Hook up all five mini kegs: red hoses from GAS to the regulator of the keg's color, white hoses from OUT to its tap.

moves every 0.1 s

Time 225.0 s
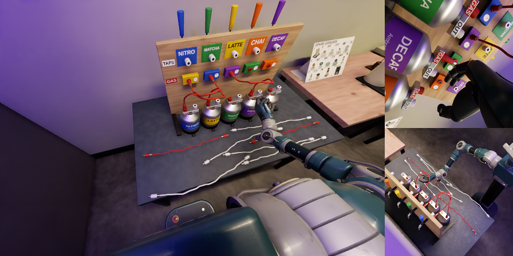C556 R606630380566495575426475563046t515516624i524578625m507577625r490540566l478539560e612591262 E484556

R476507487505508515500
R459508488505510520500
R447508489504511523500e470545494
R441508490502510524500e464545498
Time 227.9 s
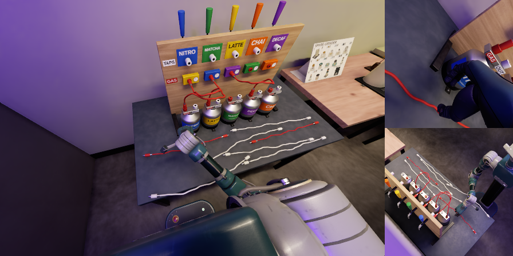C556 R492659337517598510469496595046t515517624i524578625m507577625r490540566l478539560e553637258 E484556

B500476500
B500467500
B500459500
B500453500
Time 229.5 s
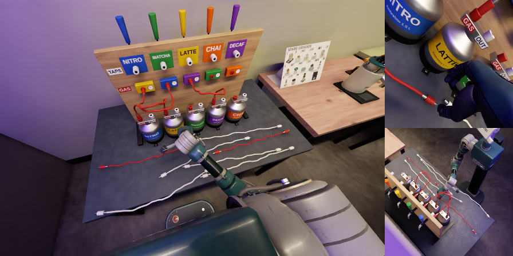C556 R491659337516598509469496595046t515517624i524578625m507577625r490540566l478539560e552637258 E484556

hold
hold
hold
hold
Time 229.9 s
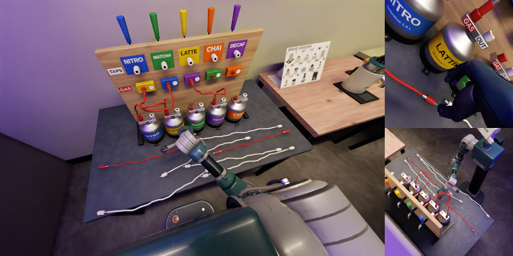C556 R492659337516598509469496595046t515517624i524578625m507577625r490540566l478539560e553637258 E484556

hold
R499501499
R500507499
R501513499
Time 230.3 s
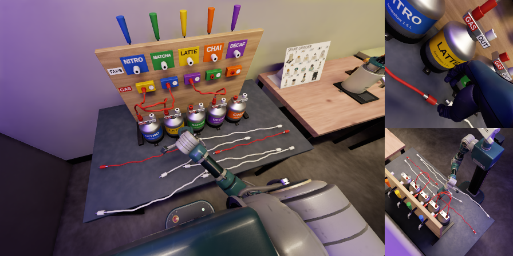C556 R492661337516598509469496595046t515517624i524578625m507577625r490540566l478539560e553637258 E484556

R502515499
R503515499
R503514500
R501512500
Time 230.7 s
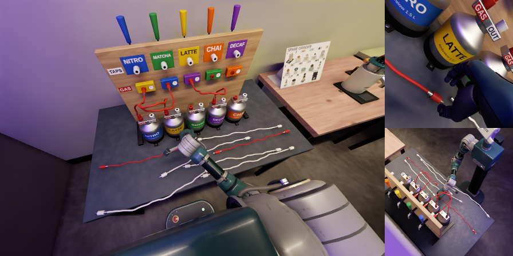C556 R494668337516598509469496595046t515517624i524578625m507577625r490540566l478539560e555637256 E484556

R500507499
hold
hold
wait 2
R500506500t500502500i500498500m500497500
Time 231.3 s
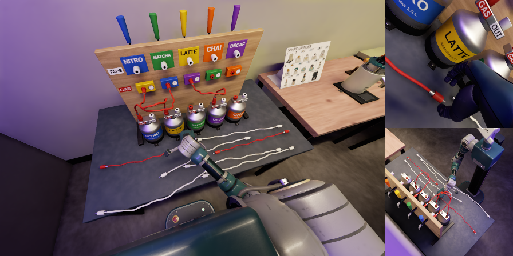C556 R494669337516598509469496595046t515517624i524578625m507577625r490540566l478539560e555637255 E484556

R500513500500501500500t500508500i500492500m500491500
R500515500t500511500i500488500m500488500
R500513500t501504500i499498500m499498500
R500510500t502517496i499493498m499493497r500500498l501500498
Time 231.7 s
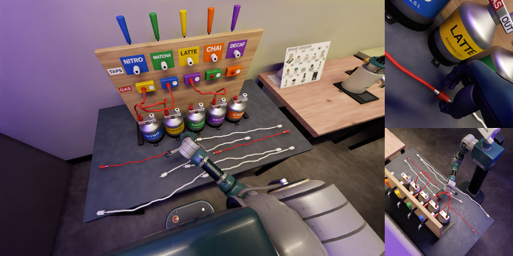C556 R494675338517598509470496595028t515525624i524569625m507568625r490540566l478539560e555637254 E484556

R500508499t500501500i500497500m500498500r500500499l501500500
R499507499t500501501i500497501
R499506499t499496501i500502501m500502501r500500501l500500501
Rt500506499i500498499m500497499r500500499l500500499
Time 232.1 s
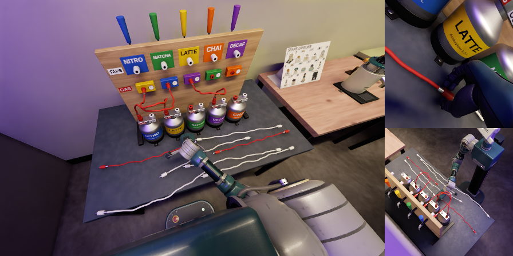C556 R494678338516598509470496595022t515529624i523566625m506566625r490540566l479539559e555637254 E484556

Rt501509498i500497499m500495498r500500497l500500497
Rt501510498i500496499
R500502499t501507498m500496499r500500497l501500497
R500502498500500499500t500502500i500499500m500498500r500500497l501501498
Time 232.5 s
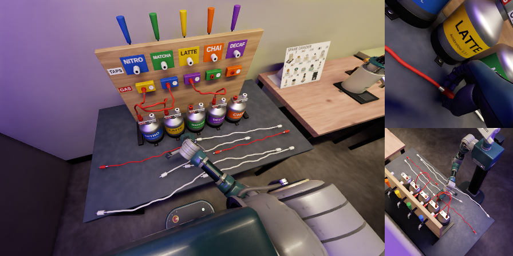C556 R494678338516598510470496595014t515534623i523564624m507564624r490540563l479539556e555637254 E484556

Rt500504499i500497500m500496499l501501498
Rt501509497i499495499m499494498r500501498l500501499
Rt501511497i499493499m499493498
Rt501512496i499493498m499492497
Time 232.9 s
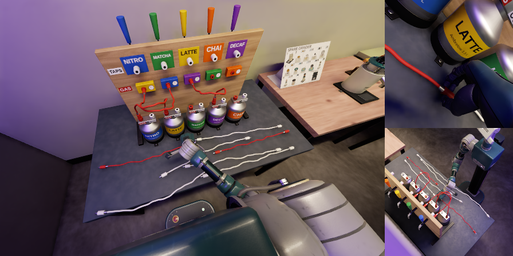C556 R494678338516598510470495595013t515535623i523564625m506563624r490541560l479540554e554637254 E484556

Rt501513496i499492498
Rt501514495i499492498m500491497
Rt501516495i499491498
Rt501517494m500491496
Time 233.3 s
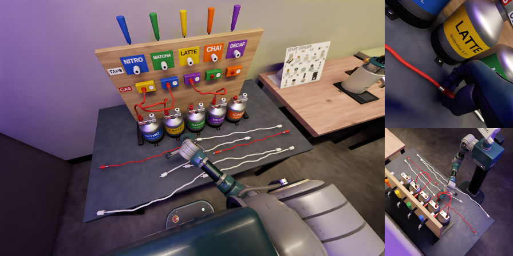C556 R494678338516598510470495595013t515535623i523563625m506562625r490541560l479540554e554637254 E484556

Rt501518494i499490497m500490496
Rt501519492i499489496m499488495r500501499
Rt502520492i499488496l500500499
R501501498t502522491
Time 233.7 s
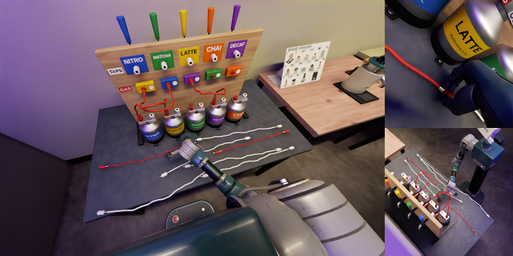C556 R494678338517598510470495595012t515535623i523563625m506562625r490542560l479540554e554637254 E484556

R501497498
R501490498t502524490i498488496m500487494r500500499
R501482499t502525489i498487496l500501499
R503476499r500501498
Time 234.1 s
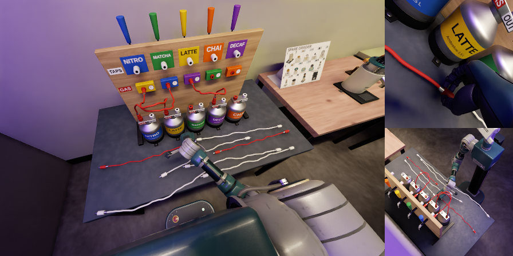C556 R494674337517598509470496595012t515535623i523562625m506562624r490542559l478540553e555637254 E484556

R506470500501498500500l500501498
R509464500501496501500m499486494r500501498e514496510
R514459500501494501500e521493513
R520456500501490501500t502527488i498486495
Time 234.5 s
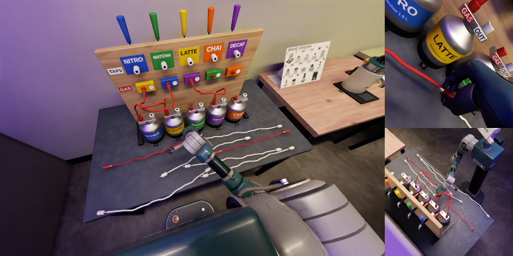C556 R499659338515598512465494593012t515535623i523562625m505561625r490543557l478541551e561635258 E484556

R526455501501486502500
R531455501501483502500t503530486i498484494m500484493
R534457502501480501500t504533484i498483493m500483492
R535459503501479501500t504534483i498481493m500481491
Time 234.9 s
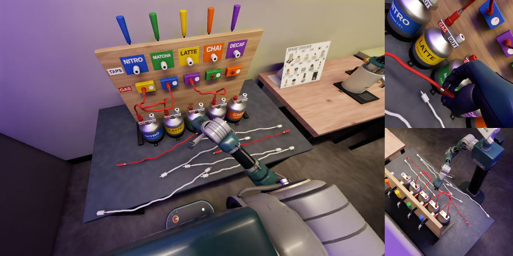C556 R511639339510598517443492582011t515535623i524562625m506561625r490543556l478541551e580626264 E484556

R537460504501479501500t504535482
R538461505501478500500t504536481
R538462507500478499500t504535482i496484493e544453505
R538464510499478498500t504533484i496486494m495482491e533457506
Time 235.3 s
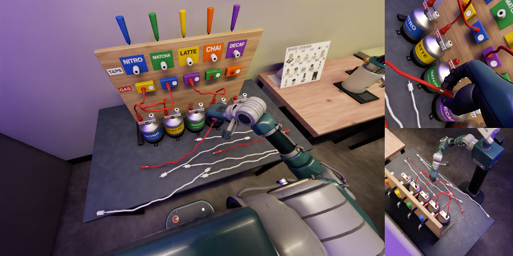C556 R528622342504598521419491558011t514535624i525560625m510561625r490543556l478541551e601606267 E484556

R538466515499478496500t505531486i496487495m495483492e525460510
R537467519500478495500t505530486i497488495e518463516
R534470524499478493500t505529487m497484492e510466524
R530475529499479491500i498488495e502470532
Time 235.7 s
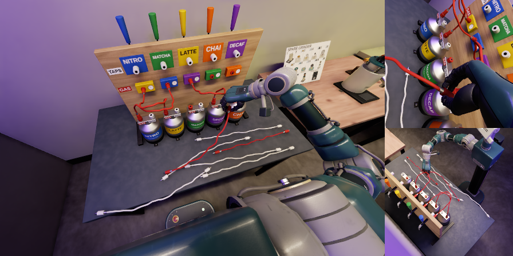C556 R544608350505598521404498529011t514535624i524561625m507561625r490543556l478541551e609590274 E484556

R522482532499482490500t505529487m499485493e491482537
R516488533499485490500t505530486i498486495e481495539
R510492537500485488500t504531485i497485494m499484492e473498544
R504496542500484485500t503529487i497487495m498485493r499500499
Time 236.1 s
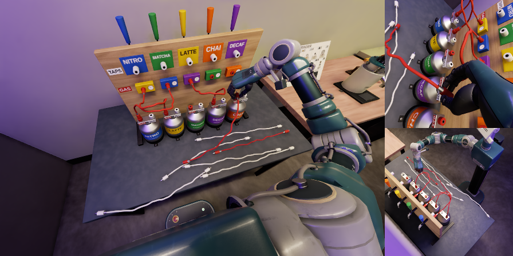C556 R553602365514597522401514504011t516535624i524561625m507561625r490543556l478541551e602585291 E484556

R498499545500485482500t504532485i497485494m498484492
R491502544501486479500t504533484i498484494
R485505540502487478500t503534483i499483493
R478506534502490479500
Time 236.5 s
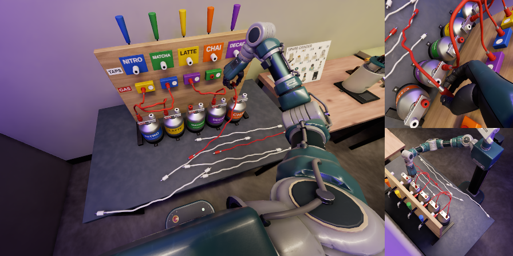C556 R552603385536589527411541483011t516535624i523562625m505560624r490543556l478541551e584581311 E484556

R471507526502492482500
R466507517502494485500
R465506511503496489500
R468505507502498493500t502532485i497484494m501485493
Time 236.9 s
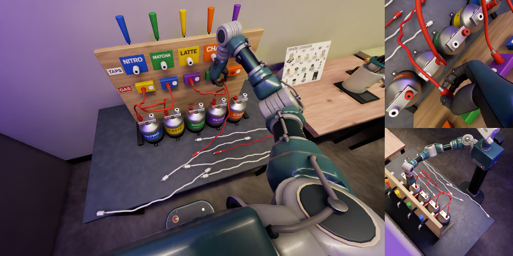C556 R540606394553579532424561476011t516535624i524562625m505560624r489543556l478541551e568578321 E484556

R474504506501499496500t501525490i497488496m501489495l500501499
R483502508501499497500t500524491i498489497m500489496
R490500508t500523491m499490496
R495500503l501500500
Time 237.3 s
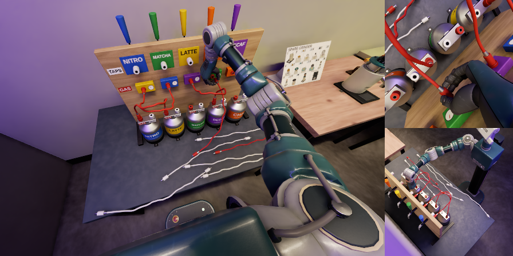C556 R532608398556576533428565475012t515535624i524562625m506561625r489543555l478542550e560576324 E484556

Rt500522491i498490496
Rt500521492
hold
R499499499
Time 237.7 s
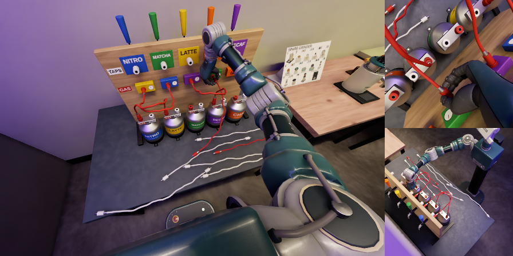C556 R532608398556576534428564476012t515534624i523562625m507561625r489543556l478542550e560576324 E484556

Rt501522491
R498500499
R496501498t501523491i499489497m499489495
R496500500501500500500
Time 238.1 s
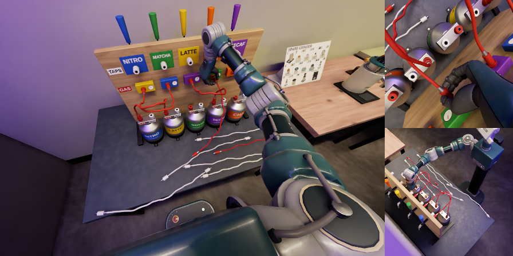C556 R531608398556576534427564476012t515534624i524562625m507561625r489543556l478542550e559576324 E484556

R497499503t501524490i498489496m499488495
R498499505
R498499505t501523491m499489495
R498499502
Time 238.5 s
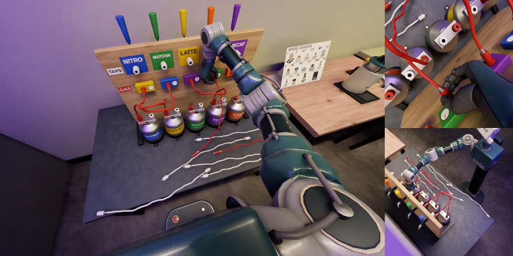C556 R530608401556576534427565476012t515535624i523562625m507561625r489543556l478542550e557575325 E484556

Rt501526489i498487496m499487494
Rt502530486i498485495m499485493
Rt502533484i498484494m499483492
Rt502532484
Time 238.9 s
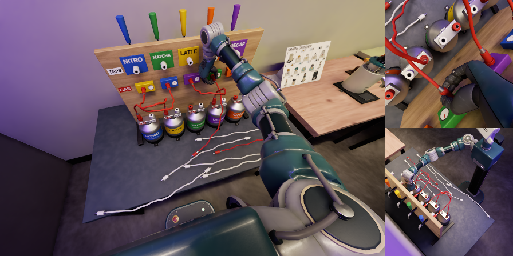C556 R530608401556576534427565476011t515535624i524562625m507561625r489543556l478542550e557575326 E484556

Rm498484492
Rt502531485
Rt502532485m498483492
R498499502t503536481i497481492m499481490
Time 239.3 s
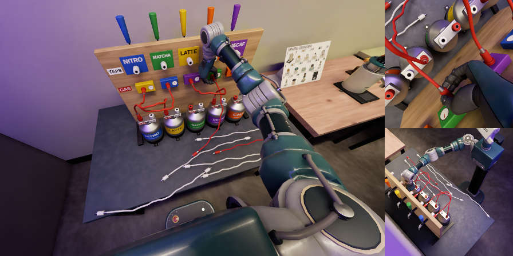C556 R530608401556576534428565476011t516535624i524562625m506561625r489543556l478542550e557575326 E484556

R498499504t503537480
R497498507
R497498510
R497498510
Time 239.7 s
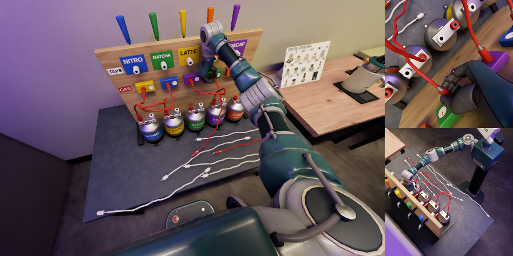C556 R530608404556576533427564476011t517536624i525562625m510561625r489543556l478542550e554573327 E484556

R497498510
R498499510t503536480
hold
R499498505
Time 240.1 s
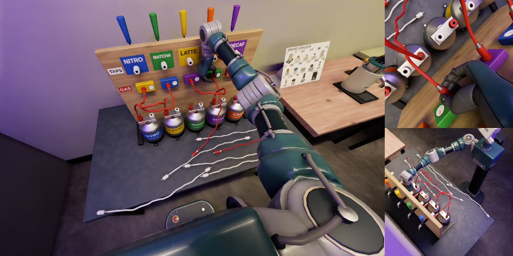C556 R529608406556576533428564475011t519537623i525563625m511562625r489543556l478542550e551572329 E484556

hold
hold
hold
hold
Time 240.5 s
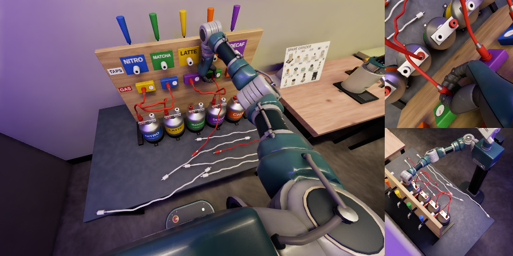C556 R529608406556576533428564475011t519537623i526563625m511562625r489543556l478542550e551572329 E484556

R499499498
R500500493
R500500493
hold
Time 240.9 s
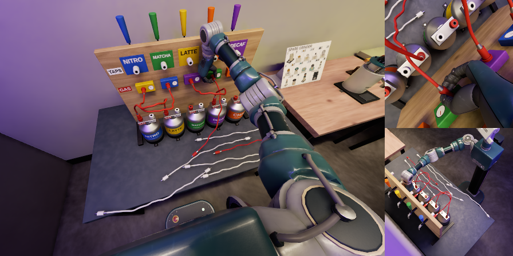C556 R529608404556576534427564476011t517536623i525562625m510561625r489543556l478542550e554574326 E484556

hold
Rt503529487i497485495m496485493
Rt501510497i499495499m498495499
Rt500499500i500501500m501500500
Ri500502500m501501500
